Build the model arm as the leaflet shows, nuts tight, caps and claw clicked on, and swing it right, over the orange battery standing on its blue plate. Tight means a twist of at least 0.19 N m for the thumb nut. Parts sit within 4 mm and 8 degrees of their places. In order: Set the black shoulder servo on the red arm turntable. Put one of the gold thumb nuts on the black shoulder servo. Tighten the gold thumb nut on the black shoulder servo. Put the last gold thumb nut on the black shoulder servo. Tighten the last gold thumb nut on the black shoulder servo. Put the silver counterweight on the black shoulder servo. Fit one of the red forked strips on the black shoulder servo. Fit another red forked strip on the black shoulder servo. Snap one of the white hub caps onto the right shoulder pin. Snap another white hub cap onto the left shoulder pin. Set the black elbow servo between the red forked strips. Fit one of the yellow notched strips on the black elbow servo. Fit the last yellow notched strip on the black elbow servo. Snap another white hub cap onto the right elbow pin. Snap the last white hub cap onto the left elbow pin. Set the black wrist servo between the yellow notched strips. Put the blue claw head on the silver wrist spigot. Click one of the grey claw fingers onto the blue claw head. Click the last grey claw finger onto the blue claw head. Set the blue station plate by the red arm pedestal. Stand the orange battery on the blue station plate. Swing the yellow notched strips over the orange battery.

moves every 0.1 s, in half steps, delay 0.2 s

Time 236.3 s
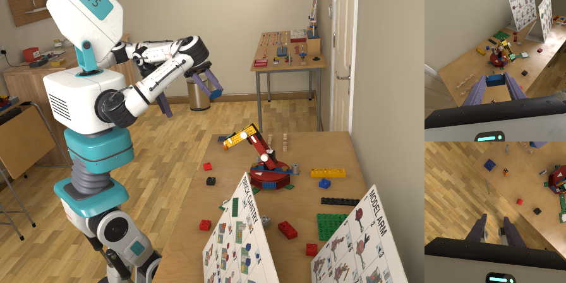C525 R440647636522597510542500409049e479571578 L491634646551564442425500434053e384590699

R608534474501538498500 L474566530e475528520
R616538470501542498494 L481548521
R620538470501544498494 L488526511
R620538470499546498494
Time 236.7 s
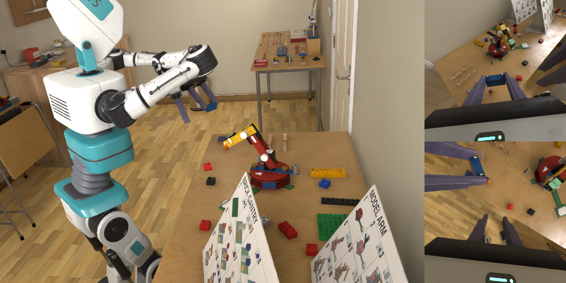C525 R462654631523597504518500402039e485577567 L485650653551564442425500434053e377598706

R620538470499546498494e514524460
R619540471501546498495e512524468
R618542471501546498500e509526476
R616544470499548498500
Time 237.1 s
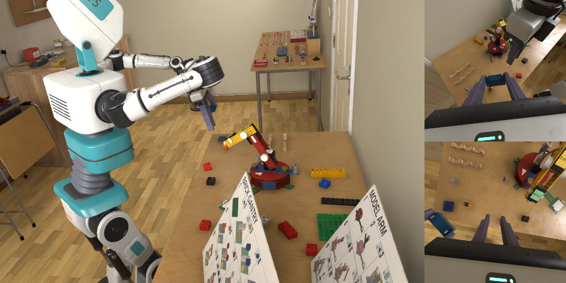C525 R488663624523597495483499402028e490584556 L484652654550564442425500434053e376600707

R615548472499550496500
R611552473501550496500
R598556473501548498500
R580558478501544498500
